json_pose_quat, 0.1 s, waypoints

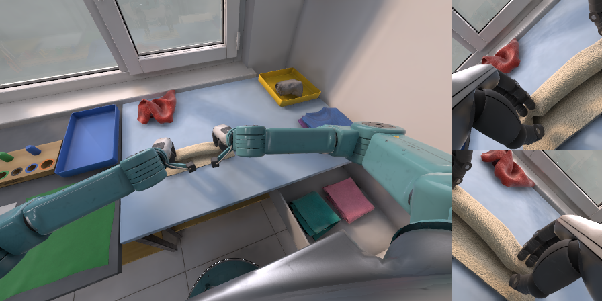R 531 -125 738, 14 6 -99, 99 5 14, 23, tips 15 28 124, 21 66 125, 4 66 125. L 538 40 739, 14 -6 -99, -99 6 -14, 24, tips 15 -27 124, 21 -67 126, 4 -67 126. Base. Head -20 54. Camera 203 -25 1203, 55 -20 -81, -34 -94 0
{"right": {"position": [0.531, -0.125, 0.738], "rotation": [0.030, 0.684, 0.725, 0.070], "gripper": 0.023, "thumb": [0.015, 0.028, 0.124], "index": [0.021, 0.066, 0.125], "middle": [0.004, 0.066, 0.125]}, "left": {"position": [0.538, 0.040, 0.739], "rotation": [0.032, -0.684, 0.726, -0.068], "gripper": 0.024, "thumb": [0.015, -0.027, 0.124], "index": [0.021, -0.067, 0.126], "middle": [0.004, -0.067, 0.126]}, "base": [0.000, 0.000, 0.000], "head": [-0.351, 0.951]}

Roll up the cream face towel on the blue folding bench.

{"right": {"rotation": [0.031, 0.684, 0.725, 0.069], "thumb": [0.015, 0.027, 0.124], "index": [0.021, 0.067, 0.126]}, "left": {"position": [0.538, 0.040, 0.738], "index": [0.022, -0.066, 0.126], "middle": [0.004, -0.066, 0.126]}, "head": [-0.341, 0.945]}
